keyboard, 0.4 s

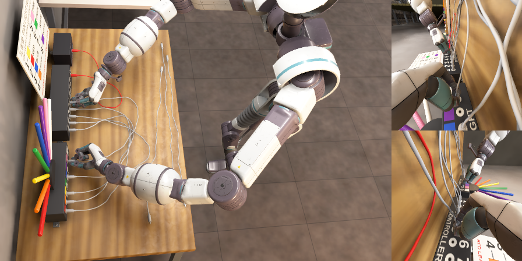R -320 1560 1060, -85 50 -16, 12 -11 -99, 0, tips 17 47 153, 25 71 156, 9 55 79. L -279 1561 763, -86 51 -6, 14 12 -98, 0, tips 16 -47 152, 28 -70 156, 9 -56 78. Base. Camera 1608, 13 85 52, 99 -15 0

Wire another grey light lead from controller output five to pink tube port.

R> a2 s1 L> a1 thumb -1 1 1 index 0 1 0
